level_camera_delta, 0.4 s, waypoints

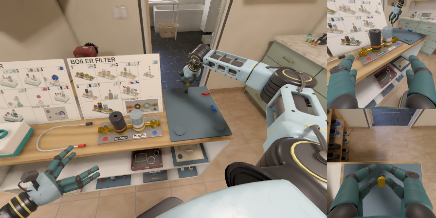R 140 444 617, -6 88 46, 99 0 12, 13, tips 18 -15 131, 19 15 131, -19 18 132, -19 -18 132. L -279 445 148, 50 31 81, 85 0 -52, 112, tips 19 66 131, 19 -66 131, -19 -66 131, -19 66 131. Base. Head -27 49. Camera 545, 0 75 66, 100 0 0

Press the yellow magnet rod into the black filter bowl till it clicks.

R475467473499487499501t500500501i500501500m500495499r500505499 L499500500500499500500 B500501500
